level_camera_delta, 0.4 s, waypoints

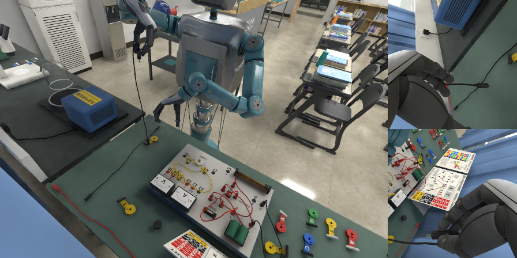R -159 249 627, -28 89 -35, 79 1 -61, 5, tips 15 36 124, 24 54 125, 7 57 125. L -74 554 629, -12 89 -44, 97 0 -25, 78, tips 15 4 125, 19 -98 126, 4 -79 123. Base. Camera 793, 6 68 73, 100 -8 0

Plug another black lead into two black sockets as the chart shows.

R500500500500500500495t500510497i499496498m500495498 L500500500500500500518t500508498i504492498m502472502
